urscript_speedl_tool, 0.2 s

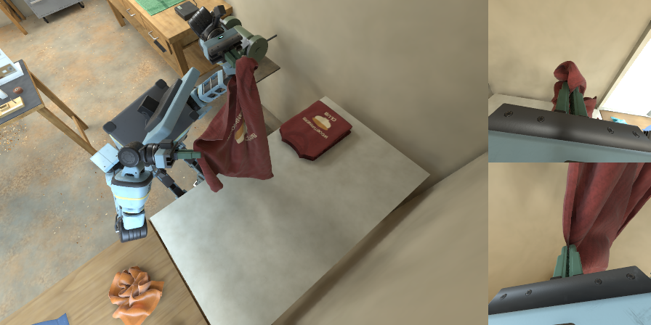R -200 665 399, 99 10 1, -7 57 82, 2. L -41 478 571, 58 16 -80, -81 0 -58, 5. Base. Camera 1215, -6 88 48, 100 7 0

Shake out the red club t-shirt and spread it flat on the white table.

speedl(in_tool([-0.078, -0.118, -0.051, 0.23, 0.27, -0.53]), a=5) # right
rq_move(255) # right
speedl(in_tool([-0.056, -0.027, -0.006, -0.14, 0.00, 0.03]), a=5) # left
rq_move(255) # left
set_base([0.000, 0.000, 0.00])
